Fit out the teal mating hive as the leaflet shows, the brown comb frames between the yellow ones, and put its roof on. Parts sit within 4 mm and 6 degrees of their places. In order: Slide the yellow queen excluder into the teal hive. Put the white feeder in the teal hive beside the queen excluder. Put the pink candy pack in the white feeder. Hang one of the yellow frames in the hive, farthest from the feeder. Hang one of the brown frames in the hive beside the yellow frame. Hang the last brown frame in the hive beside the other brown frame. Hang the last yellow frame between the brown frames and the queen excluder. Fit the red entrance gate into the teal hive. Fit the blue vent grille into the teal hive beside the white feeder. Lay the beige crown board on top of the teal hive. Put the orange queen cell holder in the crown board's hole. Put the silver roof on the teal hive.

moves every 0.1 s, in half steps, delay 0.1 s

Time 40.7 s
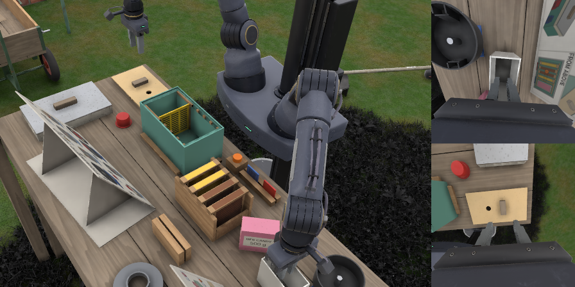C545 R439719591500600500439500579044e505630620 L551738385500600500415500447016e566656458

hold
hold
L502496501
hold
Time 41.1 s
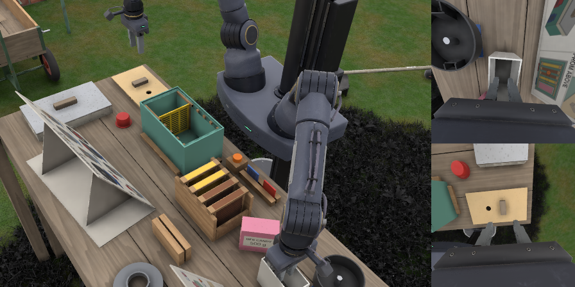C545 R439719591500600500439500579044e505630620 L551740385500600500415500447027e566656458

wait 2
L501496502
L501494502
L501490502
L501474502
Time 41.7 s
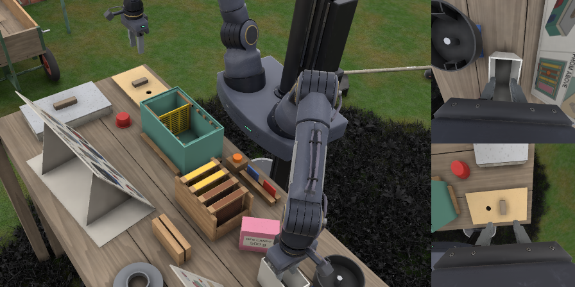C545 R439719591500600500439500579044e505630620 L551740385500600500415500447033e566656458

L501454504
L501430504
L501414502
L501408502
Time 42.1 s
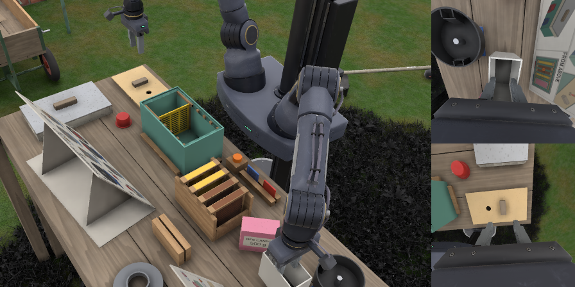C545 R439719591500600500439500579044e505630620 L551731385500600500415500447033e567654460

L503418503
L502434501
L502460501
L501484502
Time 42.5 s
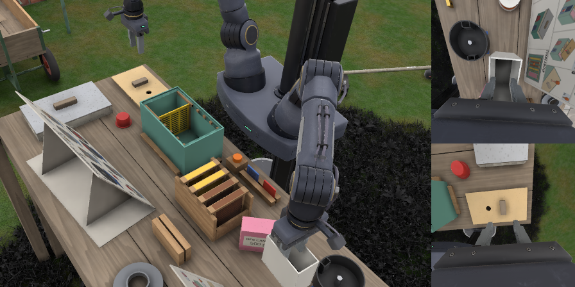C545 R439719591500600500439500579044e505630620 L551713385500600500415500447033e568651462

hold
hold
hold
L494496516500504500500
